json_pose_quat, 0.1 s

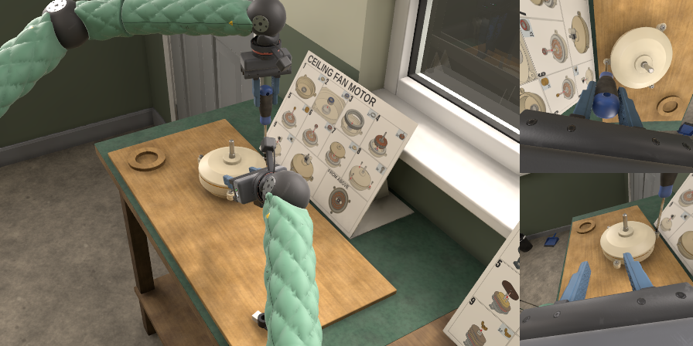R 736 -26 163, 2 91 -41, 100 -3 0, 52. L 896 141 224, 0 0 -100, -96 27 0, 32. Base. Camera 259 -941 936, 40 70 -60, 87 -50 0
{"right": {"position": [0.736, -0.026, 0.163], "rotation": [0.380, -0.600, -0.586, -0.391], "gripper": 0.052}, "left": {"position": [0.896, 0.141, 0.224], "rotation": [0.001, -0.605, 0.796, 0.002], "gripper": 0.032}, "base": [0.000, 0.000, 0.000]}

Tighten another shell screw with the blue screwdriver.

{"left": {"position": [0.897, 0.141, 0.222], "rotation": [-0.001, -0.395, 0.919, 0.002], "gripper": 0.023}}
